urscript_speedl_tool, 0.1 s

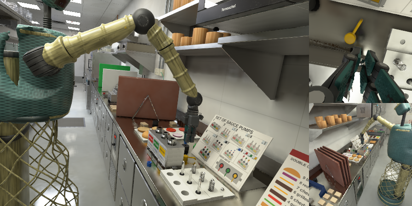R 240 393 1084, 1 100 1, 27 0 -96, 11. Base. Camera 544, 2 19 98, 99 -11 0

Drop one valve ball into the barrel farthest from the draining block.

speedl(in_tool([-0.098, -0.195, -0.093, 0.00, 0.00, 0.00]), a=5)
rq_move(254)
set_base([0.000, 0.000, 0.00])
